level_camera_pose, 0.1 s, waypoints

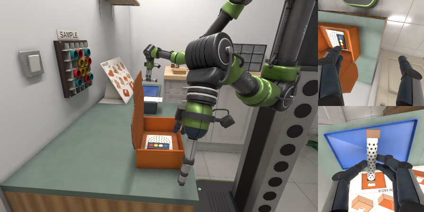R -72 311 1330, -7 100 1, -10 0 -99, 15, tips 0 -15 144, 12 19 145, -12 15 146. L 63 259 345, -16 95 26, -5 25 -97, 126, tips 0 75 145, 12 -74 146, -12 -74 147. Base. Camera 1240, 1 38 93, 100 -3 0
R482578582493600501490500401015t500500500i500500500m500500500 L516565336484595526495525403126t500500500i500500500m500500500 B500500500

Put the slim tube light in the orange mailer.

R485575565493600501490500401001t500511496i500493498m500486495
